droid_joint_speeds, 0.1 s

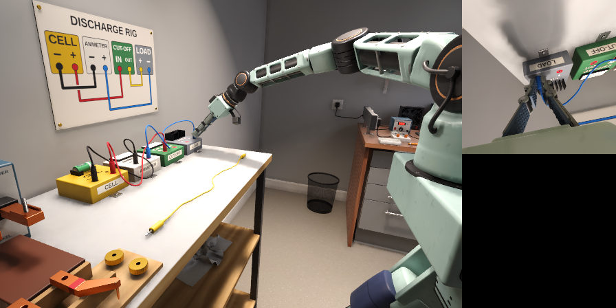R joints -110 -79 -117 60 -47 30 -26, 694 -462 76, 71 -4 -71, 5 100 0, 12. Torso joints 352. Base. Camera 251 452 298, 30 -91 -30, -95 -32 2

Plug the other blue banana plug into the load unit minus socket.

[0.00, 0.00, 0.00, 0.00, 0.00, 0.00, 0.00, 0.78, 0.000, 0.000, 0.000, 0.00]
